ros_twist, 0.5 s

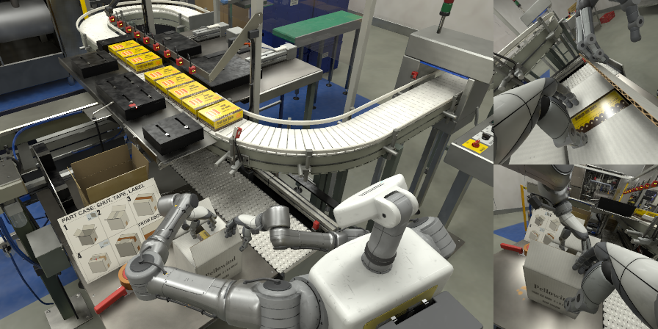R 552 130 266, 2 37 -93, 97 21 10, 59, tips 12 13 134, 25 88 135, 7 89 135, -11 91 131. L 690 207 216, 0 -2 -100, -20 98 -2, 62, tips 12 -14 135, 24 -90 136, 6 -94 135, -11 -97 131. Base. Camera -286 516 1362, 70 -36 -62, -45 -89 1

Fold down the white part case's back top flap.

right_twist: {linear: {x: 0.073, y: 0.015, z: -0.070}, angular: {x: 0.00, y: 0.00, z: 0.00}}
right_gripper: {position: 0.060}
right_thumb: {thumb_x: 0.000, thumb_y: 0.000, thumb_z: 0.000}
right_index: {index_x: 0.000, index_y: 0.000, index_z: 0.000}
right_middle: {middle_x: 0.000, middle_y: 0.000, middle_z: 0.000}
right_ring: {ring_x: 0.000, ring_y: 0.000, ring_z: 0.000}
left_twist: {linear: {x: -0.002, y: 0.000, z: 0.002}, angular: {x: 0.00, y: 0.00, z: 0.00}}
left_gripper: {position: 0.058}
left_thumb: {thumb_x: 0.002, thumb_y: 0.028, thumb_z: 0.002}
left_index: {index_x: 0.003, index_y: -0.009, index_z: 0.001}
left_middle: {middle_x: 0.000, middle_y: 0.006, middle_z: 0.002}
left_ring: {ring_x: 0.000, ring_y: 0.018, ring_z: 0.000}
cmd_vel: {linear: {x: 0.001, y: 0.000}, angular: {z: 0.001}}
